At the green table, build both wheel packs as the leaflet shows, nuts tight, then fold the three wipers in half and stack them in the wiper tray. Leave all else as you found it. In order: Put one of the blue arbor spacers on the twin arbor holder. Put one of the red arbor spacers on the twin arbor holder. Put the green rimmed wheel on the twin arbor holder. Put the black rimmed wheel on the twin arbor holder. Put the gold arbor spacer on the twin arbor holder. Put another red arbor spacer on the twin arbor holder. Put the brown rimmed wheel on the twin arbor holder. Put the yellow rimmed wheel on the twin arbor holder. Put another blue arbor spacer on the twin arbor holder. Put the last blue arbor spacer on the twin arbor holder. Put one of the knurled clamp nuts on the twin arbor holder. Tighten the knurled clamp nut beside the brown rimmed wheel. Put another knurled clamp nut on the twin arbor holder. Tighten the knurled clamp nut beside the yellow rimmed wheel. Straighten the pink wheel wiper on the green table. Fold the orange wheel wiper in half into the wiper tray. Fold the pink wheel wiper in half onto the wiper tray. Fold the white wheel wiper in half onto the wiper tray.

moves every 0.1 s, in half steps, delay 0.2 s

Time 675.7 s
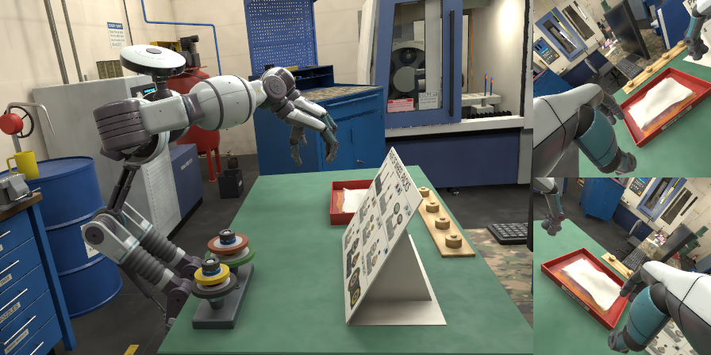C516 R528580581500600500600500503075t521511653i530606655m506606655e408530514 L538579647502600500404501528074t521489653i530395655m505395655e497538769

R477486496t500495500i500504500m500504500 L480484517t500504500i500495500m500495500
R477484496t500498500i500501500m500501500 L478486515t500502500i500498500m500498500
R479486497t500496500i500504500m500504500 L481488515t500505500i500496500m500496500e493486517
R480488496t501499500i500501500m500501500 L484488515t500502500i500498500m500498500
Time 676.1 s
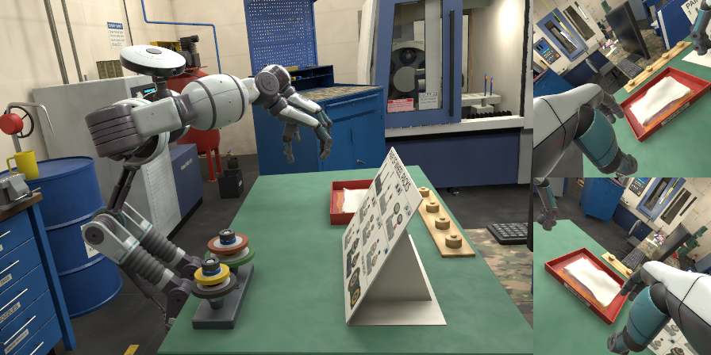C516 R523577580500600500600500503081t521508653i530609655m506609655e404532512 L533576651502600500404502529081t521493653i530391655m505391655e495537773

R486492495t501496500i500504500m500504500 L488490511t500505500i500495500m500495500
R491494498t500493500i500506500m500506500 L492494506t500507500i499493500m501493500
Rt500490500i500509500m500509500 L496498502t500510500i499491500m501491500
R500500500t500489500i500510500m500510500 L499500501t500510500i500490500m500490500
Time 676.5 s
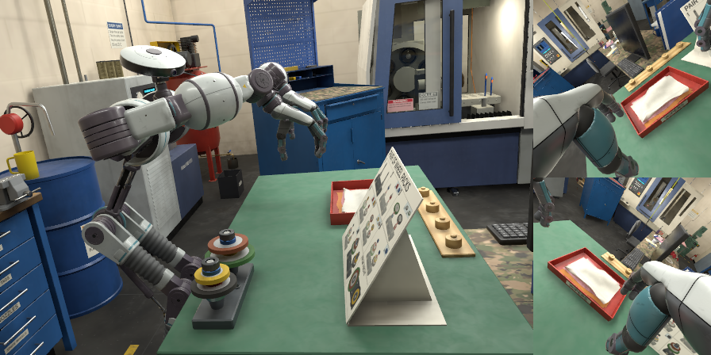C516 R519575579500600500600500503088t522504653i530612655m506612655e400533511 L530574654502600500404502529090t521497654i530386655m505386655e494535776

R500500500t500490499i499509500m500511500 Lt500510499i500490499m500489500
Rt500491499i499506500m500510500 Lt500507498i500493498m500491499
Ri500505499 Li500496499
Lm500498500
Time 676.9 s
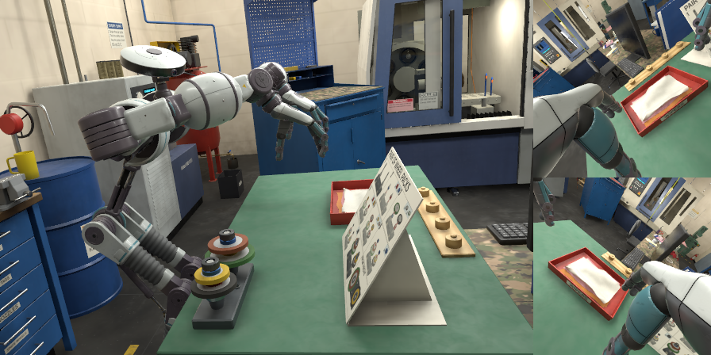C516 R519575579499600500600501503115t521491653i530626655m505626655e400533511 L530574654501600500404501528117t521510653i530373654m506373655e494535777

hold
Lt500501500
hold
hold
hold
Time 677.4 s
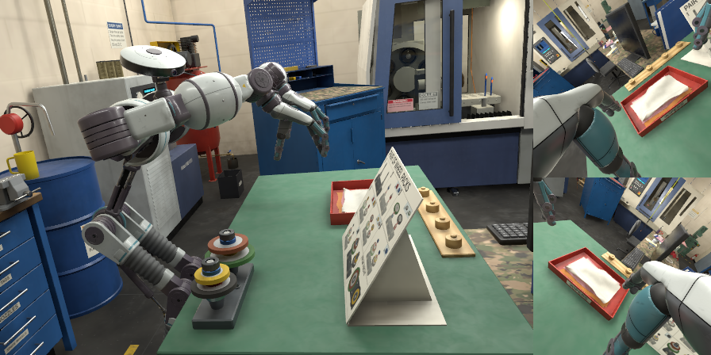C516 R519575579499600500600501503119t521486652i530629654m505630655e400533511 L530574654501600500404501529119t521514652i530370653m506370655e494535777

hold
hold
hold
hold
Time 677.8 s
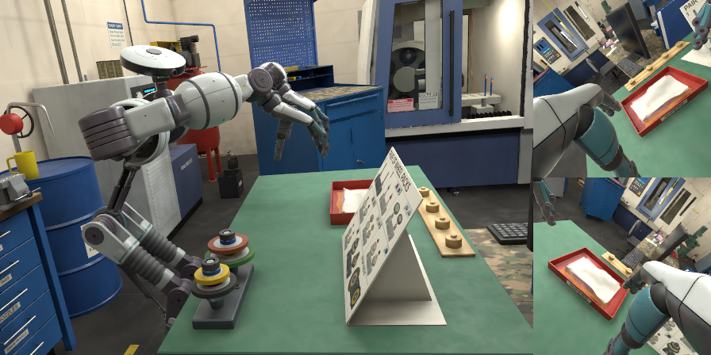C516 R519575579499600500600501503119t521486652i530629654m505630655e400533511 L530574654501600500404501529119t521514652i530370653m506370655e494535777

hold
hold
hold
hold
